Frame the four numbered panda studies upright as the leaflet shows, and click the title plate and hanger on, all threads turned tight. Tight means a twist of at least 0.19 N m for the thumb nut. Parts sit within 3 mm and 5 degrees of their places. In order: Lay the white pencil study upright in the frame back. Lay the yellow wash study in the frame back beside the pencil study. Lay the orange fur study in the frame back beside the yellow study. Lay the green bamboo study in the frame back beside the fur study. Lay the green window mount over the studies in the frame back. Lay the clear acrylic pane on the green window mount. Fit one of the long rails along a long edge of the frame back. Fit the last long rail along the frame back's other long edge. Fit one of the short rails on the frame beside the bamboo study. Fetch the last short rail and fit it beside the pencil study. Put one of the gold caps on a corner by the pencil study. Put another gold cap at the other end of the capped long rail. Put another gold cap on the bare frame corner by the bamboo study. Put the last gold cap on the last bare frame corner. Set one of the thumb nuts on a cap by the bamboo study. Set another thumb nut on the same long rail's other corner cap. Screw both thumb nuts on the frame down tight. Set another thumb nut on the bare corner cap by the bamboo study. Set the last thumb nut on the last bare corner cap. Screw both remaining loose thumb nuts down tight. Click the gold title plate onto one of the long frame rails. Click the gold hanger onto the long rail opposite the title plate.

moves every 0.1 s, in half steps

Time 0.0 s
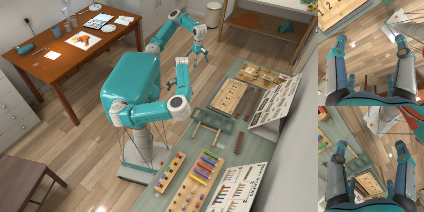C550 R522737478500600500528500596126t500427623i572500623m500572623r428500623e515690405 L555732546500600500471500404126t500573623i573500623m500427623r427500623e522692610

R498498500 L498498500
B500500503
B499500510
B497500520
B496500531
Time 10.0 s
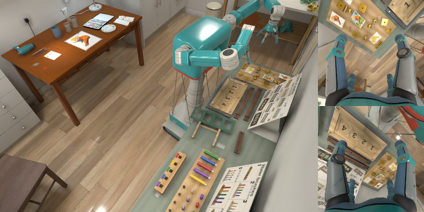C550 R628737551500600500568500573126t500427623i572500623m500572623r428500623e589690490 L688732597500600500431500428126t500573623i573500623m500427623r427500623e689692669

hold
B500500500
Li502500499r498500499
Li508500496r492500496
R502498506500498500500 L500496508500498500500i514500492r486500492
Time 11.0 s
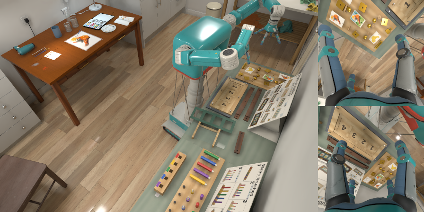C550 R629737551500600500568500574126t500427623i572500623m500572623r428500623e589690490 L689732598500600500431500427126t500573623i595500610m500427623r405500610e689692669

R500498498t500501500i499500500m500499500r501500500 Lt500499500m500501500
R490500492500502500500t500505500i495500500m500495500r505500500 L502504496500496500500t500491500m500509500r499500499
R480506478 L510518488500486500500t500488500m500512500
R468516452t500504500i496500500m500496500r504500500 L524536470500470500500t500489500m500511500
R455524430t500511502i484500503m500484503r516500503 L536554454500454500500t500492500m500511500
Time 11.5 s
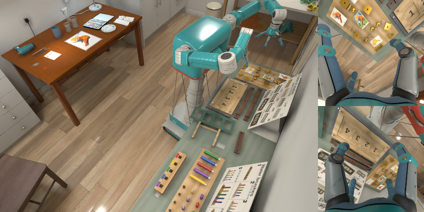C550 R625739546500600500568500573121t500433623i567500624m500567624r433500624e586692484 L692736594500600500440500420109t500561623i596500608m500439624r404500608e692694666

R445528417t500501500i499500500m500499500r501500500 L543566448500444498500t500494500m500510500
R441528415t500511502i482500502m500482502r518500502 L545568448500442498500t500495500m500504500
R441528415t500496499i506500498m500506498r494500498 L545570448500442498500t500495500m500504500
R443528415 L545570448498442498500t500499500i500500501m500509500r501500501
R443528415e407522447 L547570446498442498500t500485499i498500502m500531495r503500503
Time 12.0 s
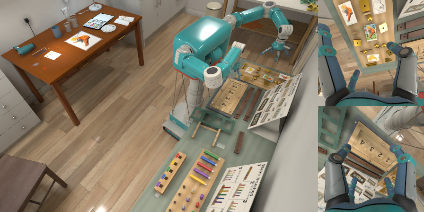C550 R609748522500600501568499573111t500436624i561500625m500561625r439500625e564700465 L704756579500600500491500400090t500553624i596500608m500449624r404500608e699703652

R443528415e402518455 L545568446500442500500t500499500i500500501m500501500r499500500e515530440
R441530415e396522463 L545570448500442500500t500501499m500491500
R441530415e394518473 L545568446498442498500r499500499
R443528413r499500500 L547572446500442498500t500502500
R443526415i501500500 L547568448500442498500
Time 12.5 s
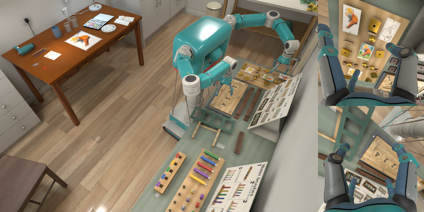C550 R594757498500600501568499573118t500434623i565500623m500566623r434500623e535705456 L717776564499600500546501411087t500551623i596500609m500450623r405500610e702713634

R441528415498498502500 L544566450498444498500r498500498
R441530415 L540562452498448498500
R443528415 L530546464500462498500
R443528415 L516528480500478498500
R443528415 L506512492498490498500
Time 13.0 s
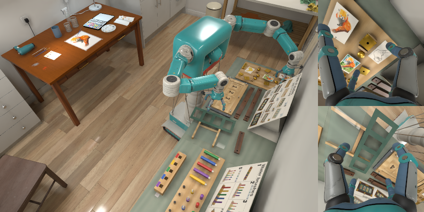C550 R579765474500600500568500574118t500434623i567500623m500566623r434500623e508706458 L726791553499600501577501437089t500551623i596500609m500449623r405500610e701723619

R443528417 L502504498
R451522430
R464516450 L498498500500500500500
R480508474
R492502490
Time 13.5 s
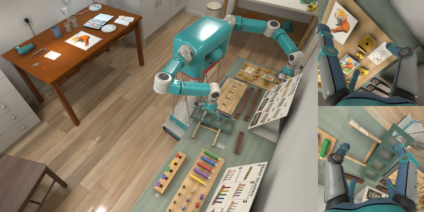C550 R568771458500600500568500574118t500434623i567500623m500566623r434500623e496705463 L727792552500600500578500438089t500551623i596500609m500449623r405500610e701724619

hold
hold
R498496502
hold
hold
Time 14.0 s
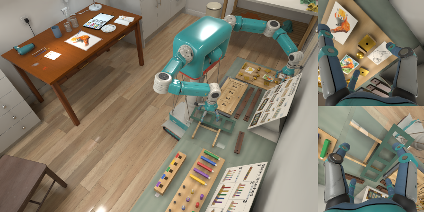C550 R567771457500600500568500574118t500434623i567500623m500566623r434500623e496705463 L727792552500600500578500438089t500551623i596500609m500449623r405500610e701724619

L498494502
hold
hold
L498498500
L496504494
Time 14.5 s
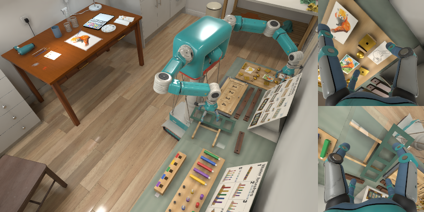C550 R567771457500600500568500574118t500434623i567500623m500566623r434500623e496705463 L727792552500600500578500438089t500551623i596500609m500449623r405500610e701723619

L494512488
L490522480
L488532472
L486538470
L488538474
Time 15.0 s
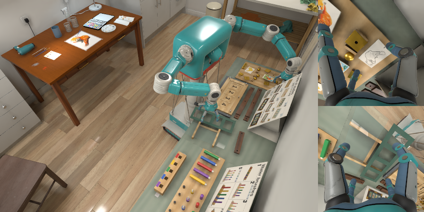C550 R567771457500600500568500574118t500434623i567500623m500566623r434500623e496705463 L724799546500600500578500438089t500551623i596500609m500449623r405500610e699728612

L492532486
L496524494
L500514498
L498506500
hold
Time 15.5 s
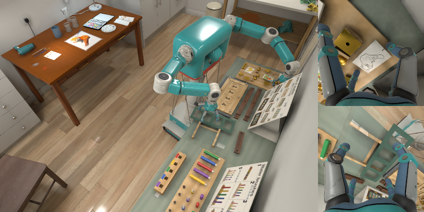C550 R567771457500600500568500574118t500434623i567500623m500566623r434500623e496705463 L723806544500600500578500438089t500551623i596500609m500449623r405500610e697732609

L500498502
hold
Lt500495500m500505500r499500499
hold
Lm500505500
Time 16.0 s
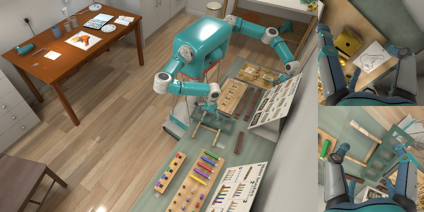C550 R567771457500600500568500573118t500434623i567500623m500566623r434500623e496705463 L723806544500600500578500438081t500547623i596500609m500453623r406500610e697732609

Lm500505500r498500498
Lt500498500m500505500
Lt500498500m500505500
Lt500496500m500505500
Lt500495500m500505500
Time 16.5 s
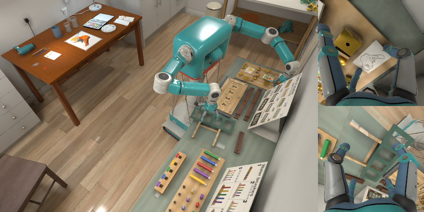C550 R567771457500600500568500573118t500434623i567500623m500566623r434500623e496705463 L723806544500600500578500438073t500545623i596500609m500459623r406500611e697732609

Lt500495500m500505500
Lt500501500m500505500
Lm500505500
Lm500502500
Lt500494499i499500501m500505499r498500498
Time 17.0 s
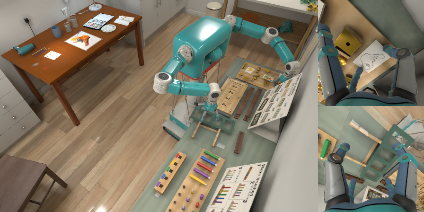C550 R567771458500600500568500573118t500434623i567500623m500566623r434500623e496705463 L723806544500600500578500438068t500543623i596500609m500462623r406500611e697732609

Lt500491499i495500504m500509498r501500501
Lr504500503
Li495500504r505500504
Li495500504r504500503
Li495500504r505500503
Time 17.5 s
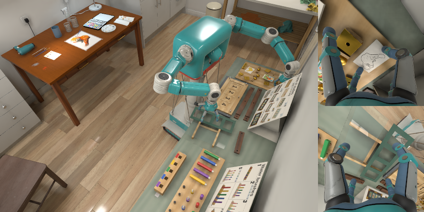C550 R567771457500600500568500573118t500434623i567500623m500566623r434500623e496705463 L723806544500600500578500438064t500540623i589500614m500463623r411500615e697732609

Li494500504
Li495500503r504500503
Lr505500503
L498494502i496500502r504500502
L498490502i496500502r501500500
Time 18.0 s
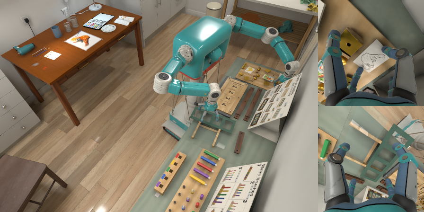C550 R567771457500600500568500573118t500434623i567500623m500566623r434500623e496705463 L723805544500600500578500438064t500540623i583500618m500463623r418500619e697732609

L500482502i495500502r502500501
L500472502
L502464512
L506460526
L506460538500506500500
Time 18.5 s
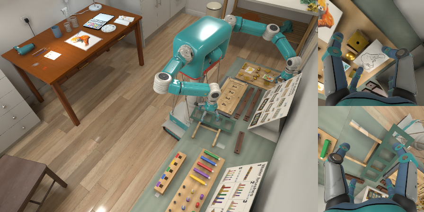C550 R567771457500600500568500573118t500434623i567500623m500566623r434500623e496705463 L724797548500600500578500437064t500540623i579500620m500463623r420500620e699728613

L502464546500514500500
L492474550500532500500
L477486554500558502500
L465492552500576502500
L458496548500584500500
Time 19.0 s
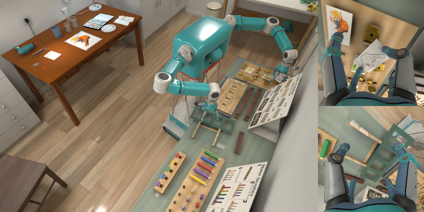C550 R567771458500600500568500573118t500434623i567500623m500566623r434500623e496705463 L719793561500600500539500408064t500540623i579500620m500463623r420500620e702722629

L444498535500586500500
L426498517500588502500
L410496499500586502500
L398498489500586500500e500494486
L396496483500586500500
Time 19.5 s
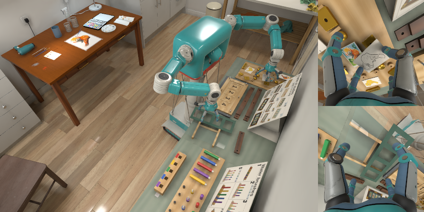C550 R567771457500600500568500573118t500434623i567500623m500566623r434500623e496705463 L696793563500600500458500409064t500540623i579500620m500463623r420500620e702720634

L396496483500586500500
L396498485500586502500
L394496483500588502500
L394496483500586500500
L396498483500584500500
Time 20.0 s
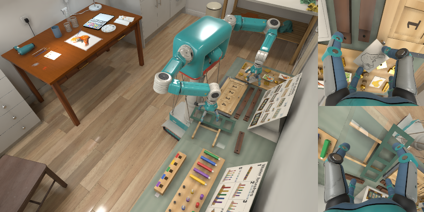C550 R567771458500600500568500573118t500434623i567500623m500566623r434500623e496705463 L671793559500600500407500463064t500540623i579500620m500463623r420500620e702722622

L394498483500586502500e485504428
L396496483500586502500
L400498483500582500500
L406504485500578500500
L426514489498560502500
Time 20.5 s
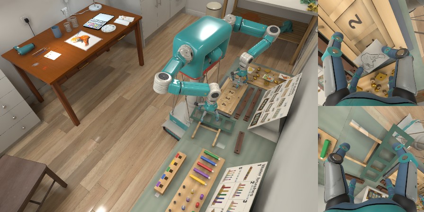C550 R567771457500600500568500573118t500434623i567500623m500566623r434500623e496705463 L643794554500600500408500540064t500540623i579500620m500463623r420500620e695724602

L454528496500536502500
L480532500500516500500
L494528500
L500518500
hold
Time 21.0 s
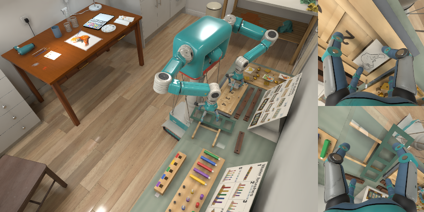C550 R567771457500600500568500573118t500434623i567500623m500566623r434500623e496705463 L637801553500600500417500556064t500540623i579500620m500463623r420500620e692729597

hold
hold
hold
hold
hold
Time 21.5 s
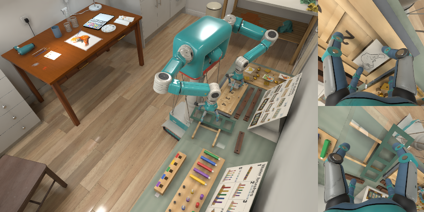C550 R567771457500600500568500573118t500434623i567500623m500566623r434500623e496705463 L637801553500600500417500556064t500540623i579500620m500463623r420500620e692729597

hold
hold
L500500498
L504502496
L506504494
L508506494498500498500
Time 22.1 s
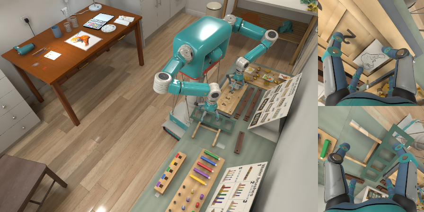C550 R567771457500600500568500573118t500434623i567500623m500566623r434500623e496705463 L638802552500600500417500556064t500540623i579500620m500463623r420500620e692730597

L504508496
L502508498
L500504500
hold
L500498502
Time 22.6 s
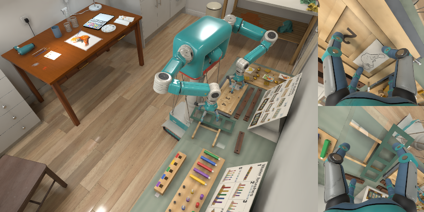C550 R567771457500600500568500573118t500434623i567500623m500566623r434500623e496705463 L638804551501600499417501556064t500540623i579500620m500463623r420500620e692731597

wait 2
L498498500
Li501500500r501500500
Lt500497499i504500498m500503499r496500498
Lt500503500i511500494m500495500r489500493
Lt500507500i515500490m500490500r484500489
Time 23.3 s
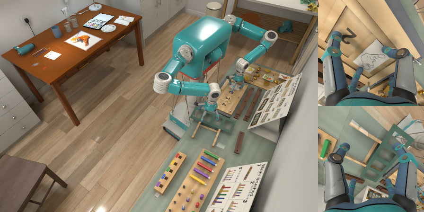C550 R567771457500600500568500573118t500434623i567500623m500566623r434500623e496705463 L638804551501600499417501556064t500540623i583500618m500463623r416500618e692731597

Lt500508500m500489500r489500492
Lt500505500i508500494m500493500r493500494
hold
hold
hold
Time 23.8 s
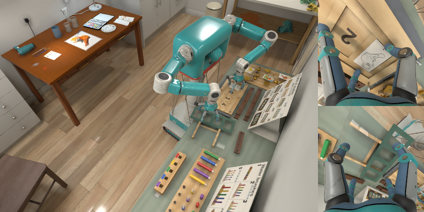C550 R567771457500600500568500573118t500434623i567500623m500566623r434500623e496705463 L638804551501600499417501556082t500548623i597500608m500453623r404500609e692731597

hold
L500488502t500504500m500496500
L500474502
L500458500
L502448504500498500500
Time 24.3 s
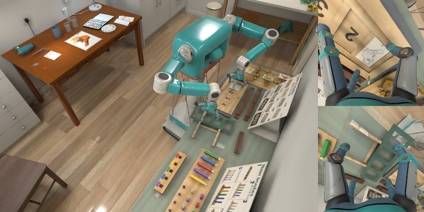C550 R567771457500600500568500573118t500434623i567500623m500566623r434500623e496705463 L639798551501600499417501555089t500551623i596500608m500449623r404500608e692728597

L514452520500484500500
L530466540500470500500
L547478558500454502500
L557490575502440502500
L563494583502434500500e529486610
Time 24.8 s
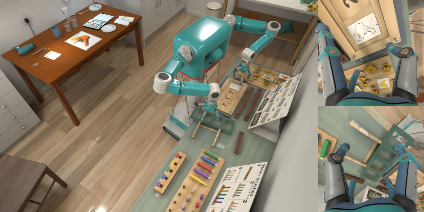C550 R567771457500600500568500573118t500434623i567500623m500566623r434500623e496705463 L650791566500600499402500518089t500551623i596500608m500449623r404500608e700722613

L563496583500434500500e519482614
L563496581500436500500e511478620
L563494581502436500500
L565494581502434500500
L561496579500436500500
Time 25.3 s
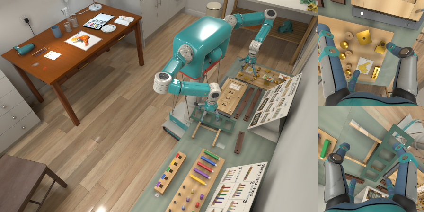C550 R567771458500600500568500573118t500434623i567500623m500566623r434500623e496705463 L669791588500600500410500457089t500551623i596500608m500449623r404500608e701716646

L559496577500440500500
L555496569502446500500
L540498548502462500500
L520500526500480500500
L508500510500492500500
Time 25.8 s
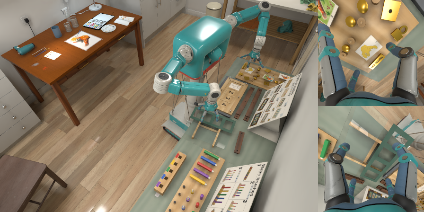C550 R567771458500600500568500573118t500434623i567500623m500566623r434500623e496705463 L679791601500600500431500427089t500551623i596500608m500449623r404500608e695710667

L502500502
L498500500
L498500500
hold
hold
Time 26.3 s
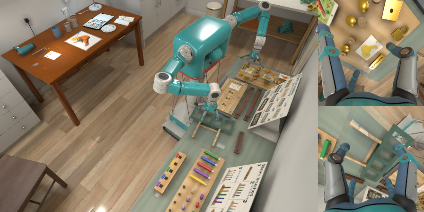C550 R567771458500600500568500573118t500434623i567500623m500566623r434500623e496705463 L679791601500600500431500427089t500551623i596500608m500449623r404500608e695710667

L502510502
L502524502
L504540500
L506552500500500498500
L506550502e508524486
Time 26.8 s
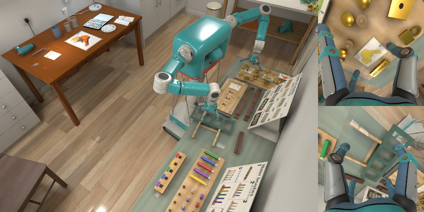C550 R567771458500600500568500573118t500434623i567500623m500566623r434500623e496705463 L681802601500600500431500427089t500551623i596500608m500449623r404500608e696715665

L502540502
L500524500
L498512500
L500504500
hold
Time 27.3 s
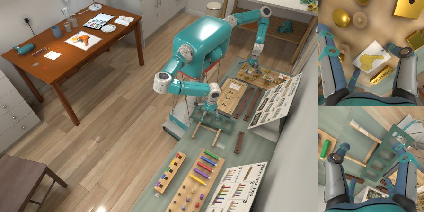C550 R567771458500600500568500573118t500434623i567500623m500566623r434500623e496705463 L681807601501600500431501427089t500551623i596500608m500449623r404500608e697718663

L500498502
Lt500494500m500505500
Lm500506500
Lt500495500
Lm500506500
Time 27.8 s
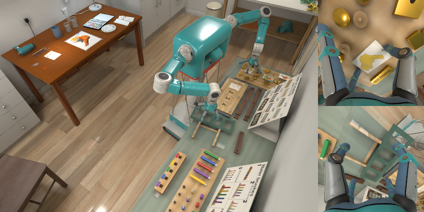C550 R567771458500600500568500573118t500434623i567500623m500566623r434500623e496705463 L681807601501600500431501427080t500546623i596500608m500453623r404500608e697718663

Lt500497500m500506500
Lt500496500
Lt500495500m500505500
Lt500501500m500505500
Lt500499500m500503500
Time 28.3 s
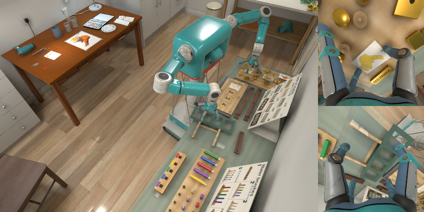C550 R567771458500600500568500573118t500434623i567500623m500566623r434500623e496705463 L681807601501600500431501427074t500544623i596500608m500456623r404500608e697718663

Lt500494499i498500502m500508499r503500503
Lt500493499i495500504m500509499r505500504
Lt500493499i493500505m500510499r505500504
Lt500493499i495500504m500509499r505500504
Li495500504r505500504
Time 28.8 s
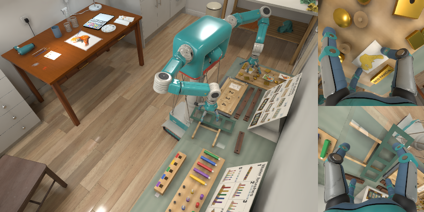C550 R567771458500600500568500573118t500434623i567500623m500566623r434500623e496705463 L681806601501600500431501427064t500537622i590500613m500460622r409500613e697718663

Li494500504r505500504
Lr506500504
Li496500503
L498498500i496500503r504500502
L498494500i497500502r504500502
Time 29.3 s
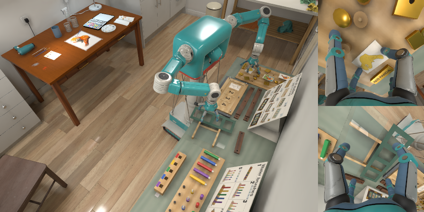C550 R567771458500600500568500573118t500434623i567500623m500566623r434500623e496705463 L681806601500600500431500427064t500538622i583500619m500460622r417500618e697718663

L500488500i501500499r504500502
L500474500
L498462500i501500499r502500501
L494452496500504500500i498500501
L488450488500508500500
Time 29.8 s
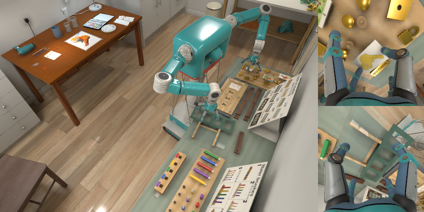C550 R567771458500600500568500573118t500434623i567500623m500566623r434500623e496705463 L680797600501600500430500429064t500538623i583500618m500460622r420500620e696714665

L470464466500522500500i497500502
L453480442500536500500
L441490425500546502500e529526402
L435496419500552500500
L431498417500554500500i501500499
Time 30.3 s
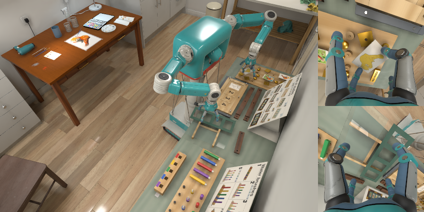C550 R567771457500600500568500573118t500434623i567500623m500566623r434500623e496705463 L666794582500600500408500461064t500538623i581500620m500460622r420500620e702718645

L431498417500552500500
L433498417498552500500
L433498417498552500500i498500501e485514382
L433498419500552500500
L433498419500552500500
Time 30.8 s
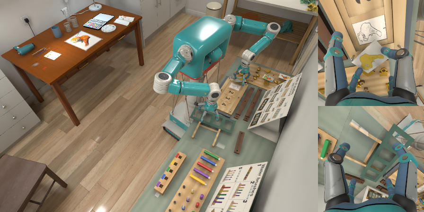C550 R567771457500600500568500573118t500434623i567500623m500566623r434500623e496705463 L647794560500600500401500510064t500538623i580500620m500460622r420500620e699724611

L433498417498552500500
L433498417498550500500
L437500423498548500500
L443506431498544500500
L460522454500530502500
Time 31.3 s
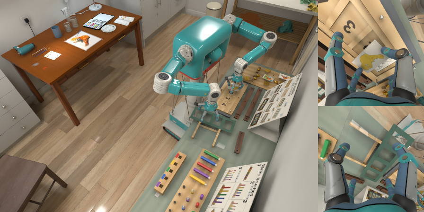C550 R567771457500600500568500573118t500434623i567500623m500566623r434500623e496705463 L630795539500600500415500552064t500538623i579500620m500460622r420500620e686726586

L478534476500516502500
L492532494498506500500
L498522500
L500512502
hold
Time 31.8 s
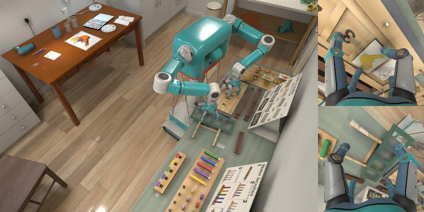C550 R567771457500600500568500573118t500434623i567500623m500566623r434500623e496705463 L628802537500600500417500556064t500538623i579500620m500460622r420500620e682731583

hold
hold
hold
hold
hold
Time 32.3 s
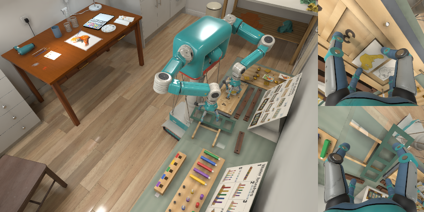C550 R567771457500600500568500573118t500434623i567500623m500566623r434500623e496705463 L628802537500600499417500556064t500538623i579500620m500460622r420500620e682731583

hold
hold
hold
L498500500
L498502502502500500500
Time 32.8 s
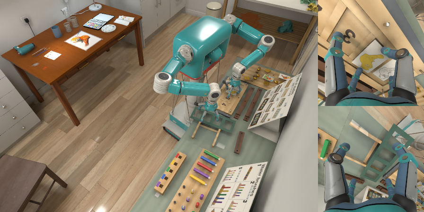C550 R567771457500600500568500573118t500434623i567500623m500566623r434500623e496705463 L628803537500600499417500556064t500538623i579500620m500460622r420500620e682731583

L498504502
L498504502
L498504502
L498504502
hold
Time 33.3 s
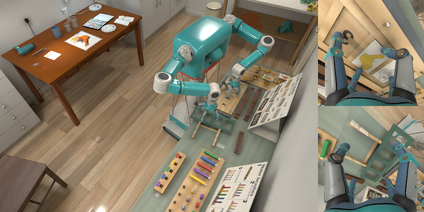C550 R567771457500600500568500573118t500434623i567500623m500566623r434500623e496705463 L628804537500600500417500556064t500538623i579500620m500460622r420500620e682732583

L500500502
hold
hold
hold
Lt500497500i501500499m500506500r499500500
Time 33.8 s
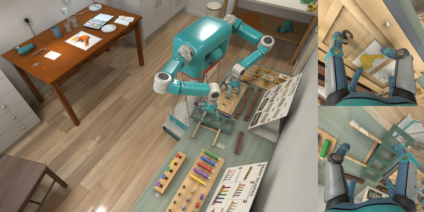C550 R567771457500600500568500573118t500434623i567500623m500566623r434500623e496705463 L628805537500600500417500556064t500538623i579500620m500460622r420500620e682732583

Lt500502500i508500495m500501500r492500496
Lt500508501i515500490m500494501r487500492
L498498500t500509500m500491500r487500490
Lt500507500i509500493
Li505500496m500490500r495500495
